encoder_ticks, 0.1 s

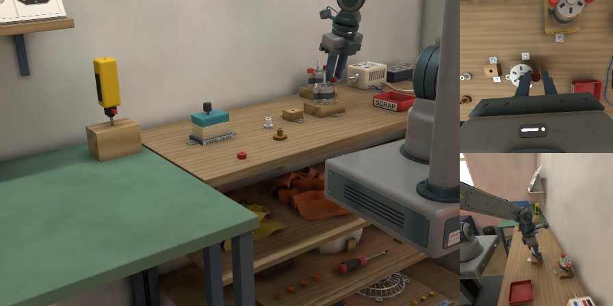R joints 73 44 81 122 -61 49 -146, 511 -81 902, 26 3 -96, 10 -99 0, 26. Torso joints 440. Camera -677 889 1252, 83 -44 -35, -48 -87 -4
2883,2549,2974,3435,1357,2604,391,26,440

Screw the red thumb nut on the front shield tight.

2825,2570,2951,3368,1421,2714,345,26,440
